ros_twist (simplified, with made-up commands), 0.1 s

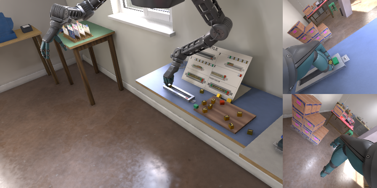R 583 -254 430, 0 0 -100, 100 0 0, 96, tips 15 -12 123, 21 106 124, 4 106 125, -13 107 122. L 29 80 28, 0 1 -100, -99 16 0, 10, tips 15 -29 124, 15 -63 125, 7 -45 63, -10 -43 56. Base. Camera 1063 957 891, -54 -63 -56, -68 72 -14

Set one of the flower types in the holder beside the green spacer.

right_twist: {linear: {x: 0.000, y: 0.000, z: 0.000}, angular: {x: 0.00, y: 0.00, z: 0.00}}
right_gripper: {position: 0.096}
right_thumb: {thumb_x: 0.000, thumb_y: 0.000, thumb_z: 0.000}
right_index: {index_x: 0.000, index_y: 0.000, index_z: 0.000}
right_middle: {middle_x: 0.000, middle_y: 0.000, middle_z: 0.000}
right_ring: {ring_x: 0.000, ring_y: 0.000, ring_z: 0.000}
left_twist: {linear: {x: 0.000, y: 0.000, z: 0.000}, angular: {x: 0.00, y: 0.00, z: 0.00}}
left_gripper: {position: 0.000}
left_thumb: {thumb_x: -0.014, thumb_y: 0.109, thumb_z: 0.031}
left_index: {index_x: -0.012, index_y: -0.093, index_z: 0.031}
left_middle: {middle_x: 0.000, middle_y: 0.000, middle_z: 0.000}
left_ring: {ring_x: 0.000, ring_y: 0.000, ring_z: 0.000}
cmd_vel: {linear: {x: 0.000, y: 0.000}, angular: {z: 0.00}}
